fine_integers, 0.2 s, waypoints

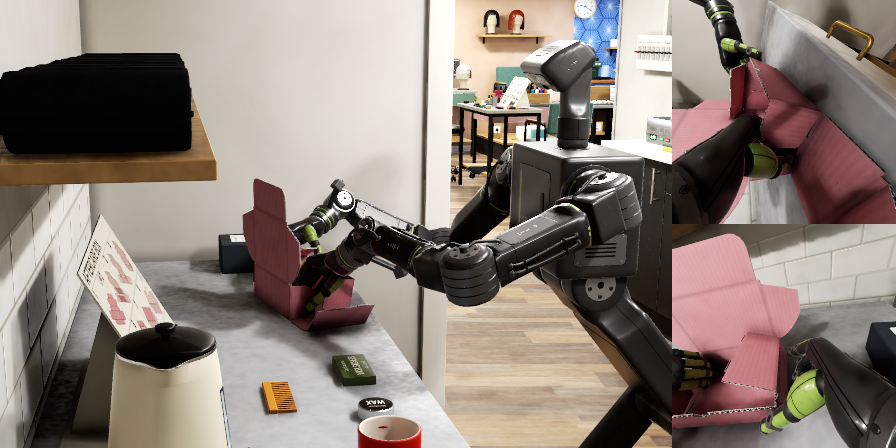R 554 -279 66, 12 76 -64, 99 -6 11, 72, tips 15 -13 123, 15 106 124, 6 44 74, -10 40 66, -22 39 60. L 557 -60 24, 59 7 -80, -14 99 -1, 0, tips 15 -43 124, 20 -56 126, 4 -53 124, -13 -50 121, -27 -49 109. Base. Camera 815 1769 576, -17 -97 -20, -99 17 0
55366,-27893,6561,-17556,-17357,-9238,7237,1496,-1251,12275,1535,10587,12361,639,4384,7448,-981,3987,6589,-2154,3880,5981,55653,-5973,2363,-1807,24995,421,0,1508,-4347,12369,2022,-5622,12608,355,-5309,12426,-1286,-4970,12069,-2730,-4944,10897,0,0,0

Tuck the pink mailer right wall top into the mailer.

55644,-27912,6518,-17438,-17477,-9061,7214,1457,-1228,12244,1476,10559,12332,640,4397,7470,-987,3986,6575,-2132,3882,5986,55458,-5936,1294,-1754,25150,508,0,2006,-7756,10462,1934,-3295,11491,444,-4486,11983,-1214,-4635,11911,-2725,-4957,10902,5,12,7
